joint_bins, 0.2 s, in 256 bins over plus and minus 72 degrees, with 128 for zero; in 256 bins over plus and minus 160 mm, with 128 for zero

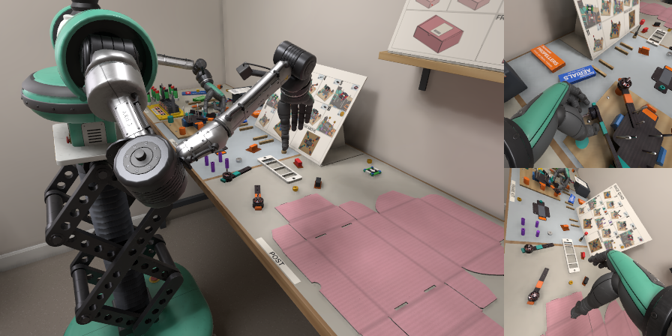R joints -8 61 31 118 92 -86 -33, 383 -359 184, 1 0 -100, 64 77 1, 96, tips 15 -12 123, 21 106 124, 4 106 125, -13 107 122, -28 104 102. L joints 56 64 -66 75 119 -66 -21, 468 309 29, -46 -40 -79, -83 51 22, 27, tips 16 -17 124, 15 -76 125, 6 -43 74, -10 -40 66, -21 -39 59. Torso joints 297. Base. Camera -61 -975 494, 43 77 -47, 87 -49 -1

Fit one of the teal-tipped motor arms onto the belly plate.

128 128 128 128 128 128 128 255 128 128 128 128 128 128 128 128 128 128 128 128 128 128 128 128 128 128 128 128 128 128 57 128 123 128 128 132 128 128 128 128 128 128 128 128 128 128 128 128 128 128
